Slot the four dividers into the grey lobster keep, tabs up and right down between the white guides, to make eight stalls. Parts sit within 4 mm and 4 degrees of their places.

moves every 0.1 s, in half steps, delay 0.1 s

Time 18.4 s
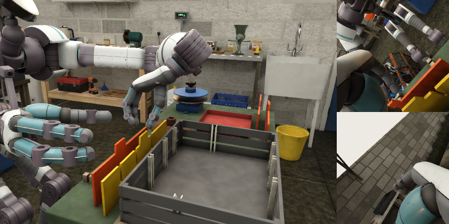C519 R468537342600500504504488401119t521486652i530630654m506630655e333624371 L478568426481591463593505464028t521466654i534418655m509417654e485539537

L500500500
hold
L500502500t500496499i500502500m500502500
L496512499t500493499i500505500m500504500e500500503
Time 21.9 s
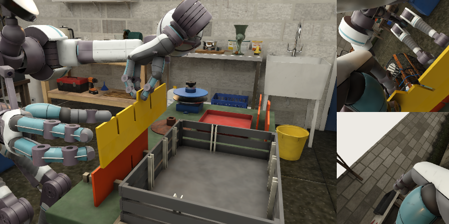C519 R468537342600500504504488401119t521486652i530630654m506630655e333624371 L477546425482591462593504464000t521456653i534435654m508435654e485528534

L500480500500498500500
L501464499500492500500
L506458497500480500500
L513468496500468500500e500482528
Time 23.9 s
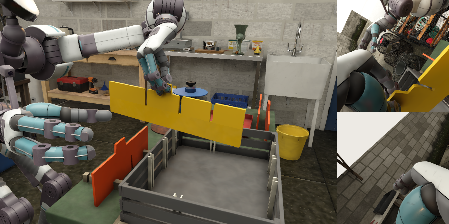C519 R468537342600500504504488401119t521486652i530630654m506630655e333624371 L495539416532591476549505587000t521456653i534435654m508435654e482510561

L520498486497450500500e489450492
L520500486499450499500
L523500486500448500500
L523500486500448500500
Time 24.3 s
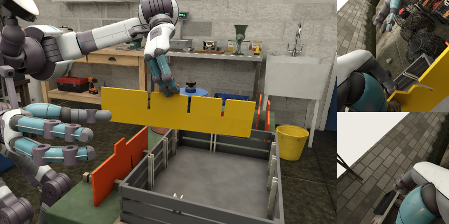C519 R468537342600500504504488401119t521486652i530630654m506630655e333624371 L499539414538592488515506599000t521456653i534435654m508435654e480500559

L521500484499450499500e491462460
L521498484500450497500m499511494e490460453
L523498486500448497500e490464448
L524498484500448497500e491472441
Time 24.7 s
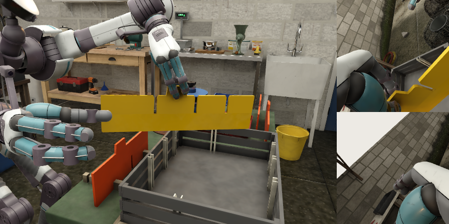C519 R468537342600500504504488401119t521486652i530630654m506630655e333624371 L504540412539592503479506597000t521456653i534435654m508435654e478492551

L524502484499450499500e490474439
L524500484499450499500e487472434
L523498486501450499500
L523498486501450499500
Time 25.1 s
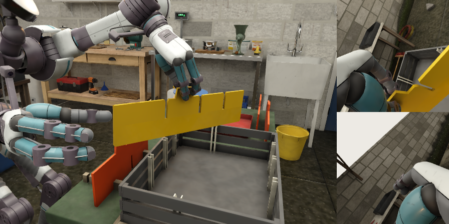C519 R468537342600500504504488401119t521486652i530630654m506630655e333624371 L509540409535592516445507583000t521456653i534435654m508435654e476487539

L523500486500448497500
L524502487500450497500e482488424
L521502487501456499500e482492429
L517502489501462499500e484496439
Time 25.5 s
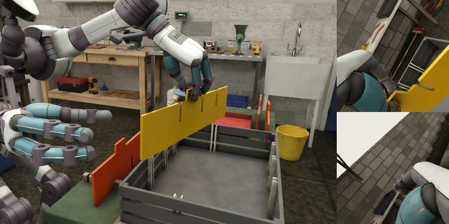C519 R468537342600500504504488401119t521486652i530630654m506630655e333624371 L514540407527592527419507558000t521456653i534435654m508435654e473484524

L513512493501472499500
L510520496501480499500
L507522499
L501518499501496499500
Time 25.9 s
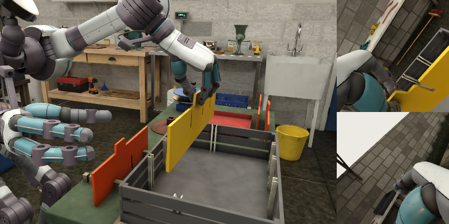C519 R468537342600500504504488401119t521486652i530630654m506630655e333624371 L517543405520592533407507537000t521456653i534435654m508435654e471486513

L500508500
hold
hold
hold
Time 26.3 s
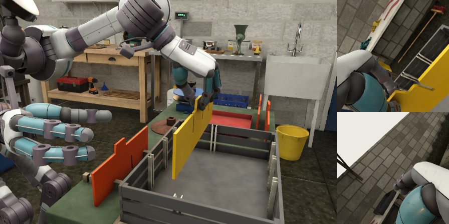C519 R468537342600500504504488401119t521486652i530630654m506630655e333624371 L517545405520592534407507537000t521456653i534435654m508435654e471486512

L506506500499500501500
L513512498
L517516500497500503500
L516514498
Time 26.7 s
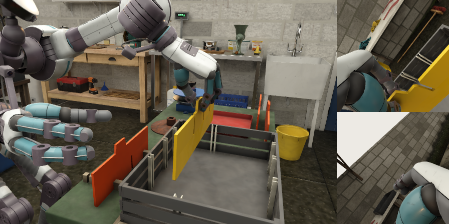C519 R468537342600500504504488401119t521486652i530630654m506630655e333624371 L518547405520592533407507537000t521456653i534435654m508435654e472488513

L508508500
L501502499499500499500
hold
Lt501479492m500511493
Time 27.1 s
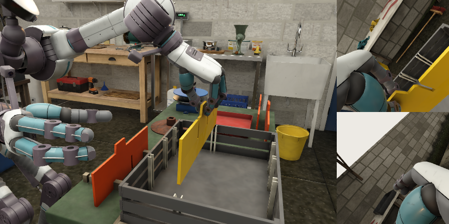C519 R468537342600500504504488401119t521486652i530630654m506630655e333624371 L520549405519593532407507536000t521456653i534435654m508435654e473489513

hold
L499496501
L497496500
L497494500
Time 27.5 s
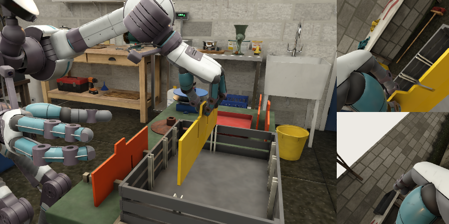C519 R468537342600500504504488401119t521486652i530630654m506630655e333624371 L520549405519593532407507536000t521456653i534435654m509435653e473489513

L497496500501502501500
L500502500e499496499
L500510500e499498499
L500516500
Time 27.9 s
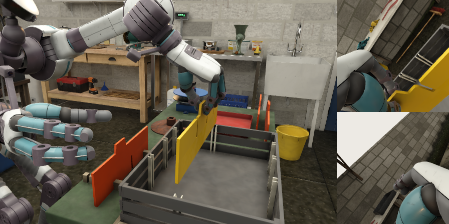C519 R468537342600500504504488401119t521486652i530630654m506630655e333624371 L520549405519593532407506537000t521456653i534435654m509435653e472489513

L500520500
L501520501501500499500
L500522503
L499524501503500497500
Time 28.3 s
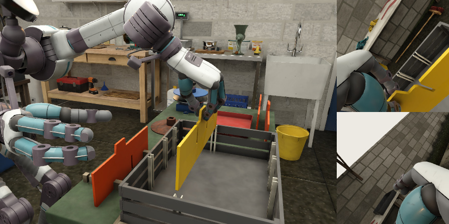C519 R468537342600500504504488401119t521486652i530630654m506630655e333624371 L520553405520592533407506537000t521456653i534435654m509435653e473491513

L499528499506500497500
L499528496
L499526496504500499500e497504483
L500514497
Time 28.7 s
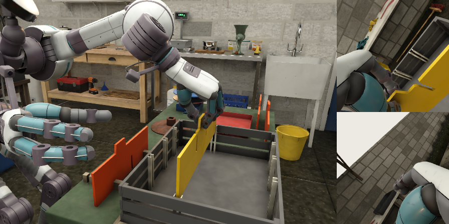C519 R468537342600500504504488401119t521486652i530630654m506630655e333624371 L520559405521591535408507537000t521456653i534435654m509435653e473493510

hold
hold
L499498501
L500502500
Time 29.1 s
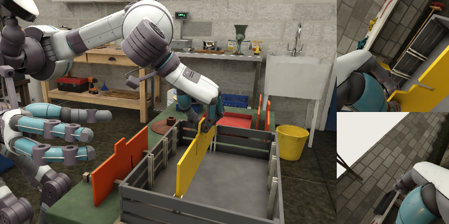C519 R468537342600500504504488401119t521486652i530630654m506630655e333624371 L520560404521591536408507537000t521456653i534435654m509435653e473493509

L501518501
L501536501503498500500
L501550501
L501558501
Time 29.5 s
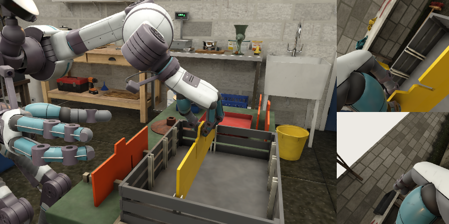C519 R467537342600500504504488401119t521486652i530630654m506630655e333624371 L520565404521591537407506537000t522456653i534435654m509435653e474497508

L500558500e504522490
L500552500501500499500
L500540500
L500538503
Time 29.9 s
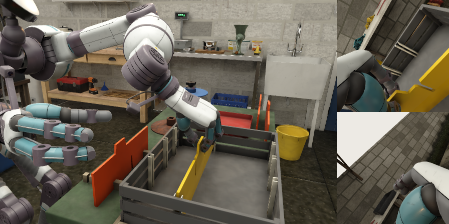C519 R467536342600500504504488401119t521486652i530630654m506630655e333624371 L520574404522590537407507537000t521456652i534436654m509435653e474500506

L503538503t503478493i497511496m499509497
hold
hold
L501522504501502501500
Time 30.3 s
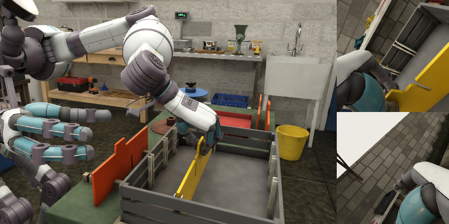C519 R467537342600500504504488401119t521486652i530630654m506630655e333624371 L520577403522590537407507537000t518455652i533435654m509435653e475502506

hold
L503522503501500501500
hold
L501520504
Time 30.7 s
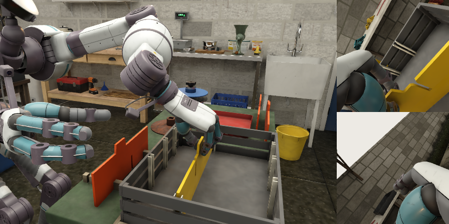C519 R467536342600500504504488401119t521486652i530630654m506630655e333624371 L519576404522590538407507537000t518455652i533435655m509434654e475502506

L501508504
L501496501
L500484500
L499474499
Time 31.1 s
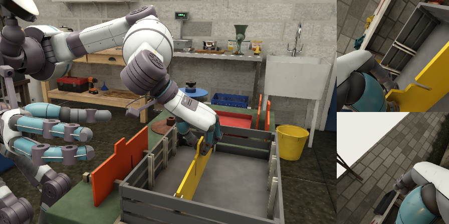C519 R468537342600500504504488401119t521486652i530630654m506630655e333624371 L519576404521590538407506537000t519455653i533435655m509434654e475501506

L497476500
L497488500
hold
L501500499
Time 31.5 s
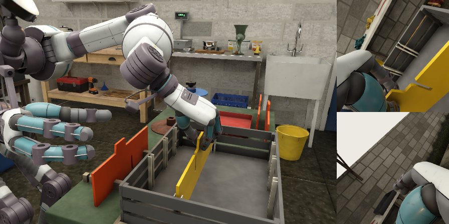C519 R467536342600500504504488401119t521486652i530630654m506630655e333624371 L519573404522590538407507537000t519455653i534435655m509434654e474500506

hold
hold
L500494503497500500500e500492508
L500492506494500500500e503492517
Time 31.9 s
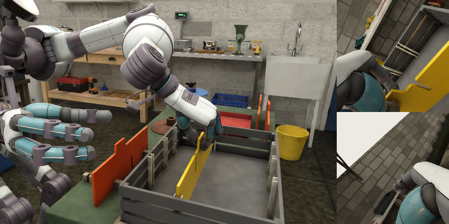C519 R468537342600500504504488401119t521486652i530630654m506630655e333624371 L519573404521590538407507537000t519455653i533435655m509434654e474499507

L500502506494500500500e504500510
L499520501e503508500
L500530497
L500530497
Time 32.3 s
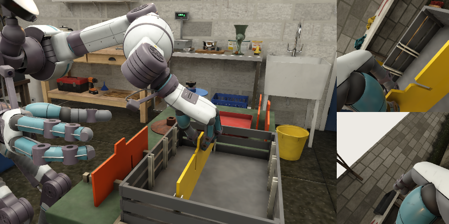C519 R468537342600500504504488401119t521486652i530630654m506630655e333624371 L519575404521591535407508537000t519455653i533435655m509434654e475501508

L499530499503500500500
L499528499
L499518499501500499500
hold
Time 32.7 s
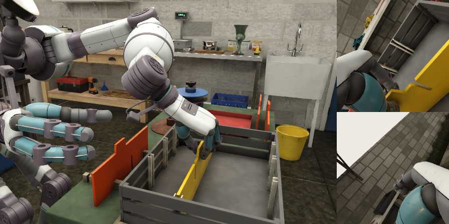C519 R468537342600500504504488401119t521486652i530630654m506630655e333624371 L519580404521591536407507537000t519455653i533435655m509434654e475503507

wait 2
Lt503483495i498509497m499508496
L501500501t501494499i499503499m500503499
Lt500501500i500499500m500499500
L501494501
